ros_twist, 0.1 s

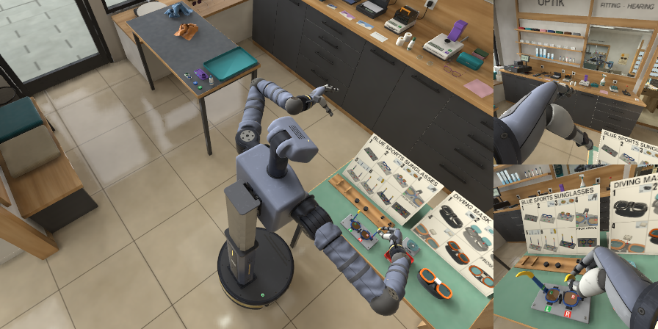R 452 -360 991, 2 73 -69, 100 -1 2, 0, tips 16 35 124, 17 55 126, 7 45 63, -10 43 56, -22 42 50. L 478 150 1403, 69 -44 -57, -70 -62 -36, 96, tips 15 12 123, 21 -106 124, 4 -106 125, -13 -107 122, -28 -104 102. Base. Camera -400 -448 2372, 32 46 -83, 83 -56 1

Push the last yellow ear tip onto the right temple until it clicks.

right_twist: {linear: {x: 0.000, y: -0.004, z: -0.013}, angular: {x: 0.06, y: -0.03, z: 0.13}}
right_gripper: {position: 0.000}
right_thumb: {thumb_x: 0.018, thumb_y: 0.036, thumb_z: -0.016}
right_index: {index_x: 0.006, index_y: -0.030, index_z: -0.014}
right_middle: {middle_x: 0.000, middle_y: 0.000, middle_z: 0.000}
right_ring: {ring_x: 0.000, ring_y: 0.000, ring_z: 0.000}
right_little: {little_x: 0.000, little_y: 0.000, little_z: 0.000}
left_twist: {linear: {x: 0.000, y: 0.000, z: 0.000}, angular: {x: 0.00, y: 0.00, z: 0.00}}
left_gripper: {position: 0.096}
left_thumb: {thumb_x: 0.000, thumb_y: 0.000, thumb_z: 0.000}
left_index: {index_x: 0.000, index_y: 0.000, index_z: 0.000}
left_middle: {middle_x: 0.000, middle_y: 0.000, middle_z: 0.000}
left_ring: {ring_x: 0.000, ring_y: 0.000, ring_z: 0.000}
left_little: {little_x: 0.000, little_y: 0.000, little_z: 0.000}
cmd_vel: {linear: {x: 0.000, y: 0.000}, angular: {z: 0.00}}
